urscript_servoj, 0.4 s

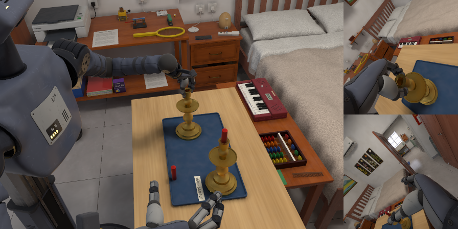R joints 28 36 11 115 -94 71 -118, 521 -210 556, 6 98 -19, 100 -6 -2, 96, tips 15 -12 123, 21 106 124, 4 106 125, -13 107 122, -28 104 102. L joints -14 52 16 120 20 -99 75, 389 517 246, 0 0 -100, -38 -93 0, 31, tips 14 -23 125, 24 -69 126, 6 -69 126, -10 -40 66, -21 -39 60. Torso joints 861. Camera 592 -514 1005, -20 74 -64, 98 21 -6
servoj([0.4922, 0.6234, 0.1846, 2.0138, -1.6490, 1.2363, -2.0589]) # right
rq_move(0) # right
set_thumb([0.015, -0.012, 0.123]) # right
set_index([0.021, 0.106, 0.124]) # right
set_middle([0.004, 0.106, 0.125]) # right
set_ring([-0.013, 0.107, 0.122]) # right
set_little([-0.028, 0.104, 0.102]) # right
servoj([-0.2459, 0.9099, 0.2794, 2.0979, 0.3412, -1.7223, 1.3048]) # left
rq_move(173) # left
set_thumb([0.014, -0.023, 0.125]) # left
set_index([0.024, -0.069, 0.126]) # left
set_middle([0.006, -0.069, 0.126]) # left
set_ring([-0.010, -0.040, 0.066]) # left
set_little([-0.021, -0.039, 0.060]) # left
set_torso([0.861])

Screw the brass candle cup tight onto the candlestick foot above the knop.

servoj([0.4924, 0.6230, 0.1847, 2.0117, -1.6482, 1.2364, -2.0605]) # right
servoj([-0.5579, 0.9407, 0.5613, 2.0922, 0.6513, -1.2530, 0.7168]) # left
rq_move(220) # left
set_thumb([0.016, -0.047, 0.117]) # left
set_index([0.022, -0.056, 0.122]) # left
set_middle([0.006, -0.059, 0.122]) # left
set_ring([-0.010, -0.040, 0.063]) # left
set_little([-0.021, -0.039, 0.057]) # left
